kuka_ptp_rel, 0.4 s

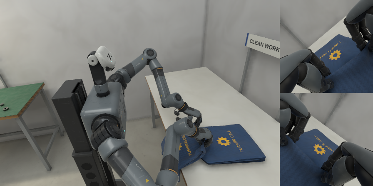R joints 39 53 -57 126 22 -72 71, 540 -60 919, 11 11 -99, 98 15 12, 2, tips 13 34 125, 24 51 125, 6 53 126, -13 49 121. L joints 102 63 -124 127 23 -45 116, 543 71 919, 11 -10 -99, -98 14 -12, 3, tips 19 -34 124, 24 -54 126, 6 -52 126, -13 -48 121. Torso joints 635. Base. Camera 252 -711 1655, -3 86 -51, 99 -3 -11

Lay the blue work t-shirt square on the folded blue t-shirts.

R: PTP_REL {A1 -0.17, A2 0.23, A3 0.05, A4 0.66, A5 -0.27, A6 -0.30, A7 0.22}
R: GRIP(0.0)
L: PTP_REL {A1 0.15, A2 0.35, A3 -0.04, A4 0.67, A5 -0.27, A6 -0.43, A7 0.13}
L: GRIP(0.0)
SET_base({forward 94.2, left 0.1, turn_left 0.17})
